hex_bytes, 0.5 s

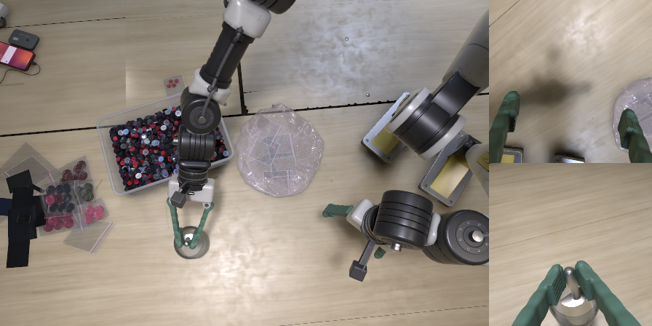R -143 861 33, -14 58 -80, -99 -8 11, 14. L 238 790 53, 0 100 0, -77 0 64, 124. Camera 1021, -1 97 25, 100 1 0

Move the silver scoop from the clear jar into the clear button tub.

ADA8525D97EE80C802FFF800801800800800800000
